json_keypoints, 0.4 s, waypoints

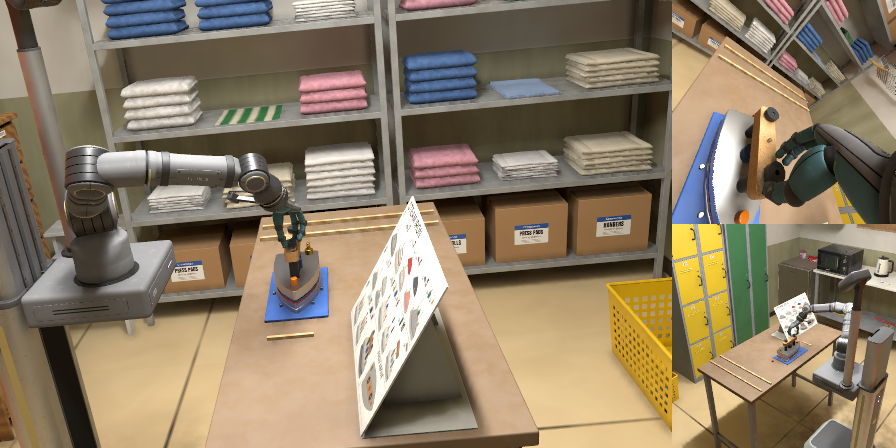R 505 -39 159, 0 -2 -100, 58 82 -2, 32, tips 12 17 104, 20 62 106, 5 61 105. Base. Camera 641 -1437 728, -2 93 -36, 100 -1 -9
{"arm": {"points": [504.5, -36.0, 278.6, 490.1, -59.8, 159.0, 519.8, -17.4, 158.2], "thumb": [12.4, 17.2, 104.3], "index": [19.6, 61.6, 105.7], "middle": [5.2, 61.5, 105.5]}, "base": [0.0, 0.0, 0.000]}

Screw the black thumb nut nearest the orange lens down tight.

{"arm": {"points": [504.4, -40.1, 277.4, 515.4, -64.3, 157.6, 493.9, -17.0, 157.3], "thumb": [12.0, 17.1, 104.3], "middle": [5.2, 61.3, 104.7]}}
